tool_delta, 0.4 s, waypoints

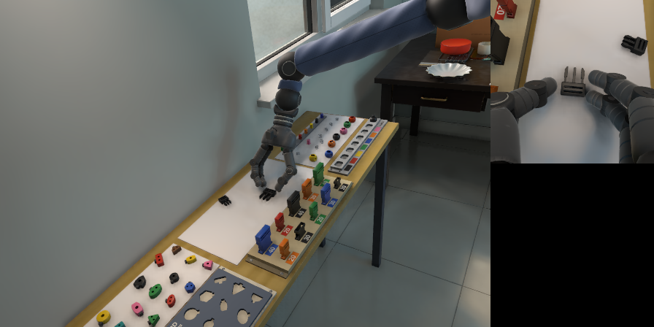R -25 649 915, -34 81 -49, -83 -1 56, 40, tips 0 -32 177, 15 31 178, -15 31 178. Base. Camera 691, -8 53 85, 99 16 0

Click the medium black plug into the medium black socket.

R495502505493553475499t500500500i500500500m500500500 B500500499
